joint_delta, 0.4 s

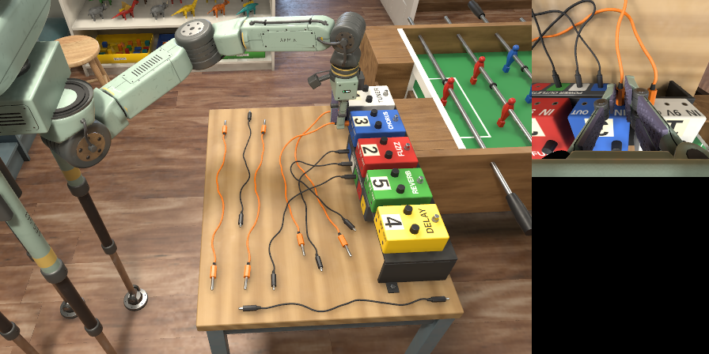R joints -46 101 82 68 -97 -99 -22, 842 117 117, 5 0 -100, 3 100 0, 13. Torso joints 612. Base. Camera 584 -745 843, 5 68 -73, 100 -8 0

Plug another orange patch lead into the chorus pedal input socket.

R500498499500514521501487 B500500500
